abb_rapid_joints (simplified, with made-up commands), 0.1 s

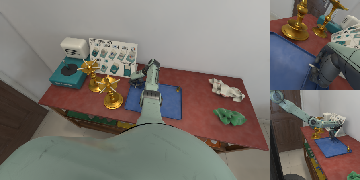R joints -18 44 39 37 -89 -88, 612 303 20, -12 -4 -99, -27 96 -1, 6, tips 22 39 129, 24 75 131, 8 52 89, -13 48 79. Torso joints 657. Base. Head 28 57. Camera 92 33 844, 48 26 -84, 47 -88 0
MoveAbsJ [-18.0,43.7,39.4,36.9,-88.6,-87.9], v10, fine, tool0;
g_MoveTo 5.8;
Set_thumb [21.9,38.6,128.9];
Set_index [23.6,74.6,130.9];
Set_middle [8.1,52.4,89.4];
Set_ring [-13.4,48.5,79.4];
Set_torso [657.0];
Set_base [0.0,0.0,0.0];
Set_head [28.1,56.8];

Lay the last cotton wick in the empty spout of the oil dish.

MoveAbsJ [-18.0,44.1,37.4,36.9,-87.2,-88.9], v80, fine, tool0;
Set_thumb [22.0,38.1,128.1];
Set_index [23.7,73.8,130.8];
Set_middle [8.1,52.5,89.2];
Set_ring [-13.3,48.4,79.0];
Set_base [-0.2,0.0,0.0];
